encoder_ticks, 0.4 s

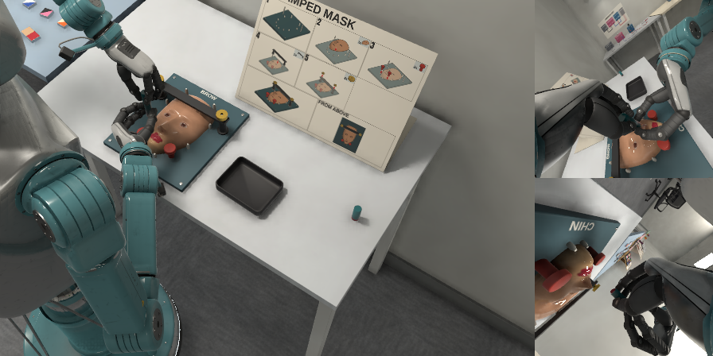R joints -3 21 -44 128 29 -27 -111, 351 41 119, 92 37 -9, -38 92 -13, 10, tips 16 35 124, 24 60 126, 7 60 125. L joints 123 36 -136 131 41 -13 65, 358 46 159, -3 -17 -98, -41 90 -15, 8, tips 16 -32 124, 24 -53 125, 6 -56 125. Torso joints 350. Base. Camera -46 -733 1154, 38 38 -84, 72 -69 2
2013,2292,1546,3510,2373,1739,784,10,16,35,124,24,60,126,7,60,125,3444,2458,497,3534,2515,1896,2785,8,16,-32,124,24,-53,125,6,-56,125,350,0,0,2048

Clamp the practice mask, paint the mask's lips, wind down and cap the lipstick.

2012,2292,1547,3512,2373,1738,784,0,15,41,122,23,55,124,6,57,125,3516,2328,373,3385,2276,2271,2832,0,14,-47,119,22,-48,123,5,-47,121,350,0,0,2048
